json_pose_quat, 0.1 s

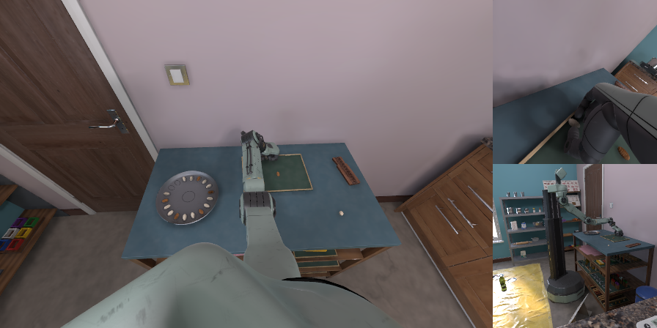R 569 565 824, 2 10 -99, 98 -18 0, 10, tips 22 35 129, 24 77 129, 8 52 89, -13 49 80. Base. Camera 74 63 1602, 37 53 -76, 82 -58 0
{"arm": {"position": [0.569, 0.565, 0.824], "rotation": [0.032, -0.768, -0.638, -0.041], "gripper": 0.010, "thumb": [0.022, 0.035, 0.129], "index": [0.024, 0.077, 0.129], "middle": [0.008, 0.052, 0.089], "ring": [-0.013, 0.049, 0.080]}, "base": [0.000, 0.000, 0.000]}

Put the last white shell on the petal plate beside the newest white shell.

{"arm": {"position": [0.569, 0.566, 0.823], "rotation": [0.032, -0.769, -0.638, -0.038], "gripper": 0.005, "thumb": [0.022, 0.040, 0.129], "index": [0.024, 0.074, 0.130], "ring": [-0.013, 0.048, 0.079]}}
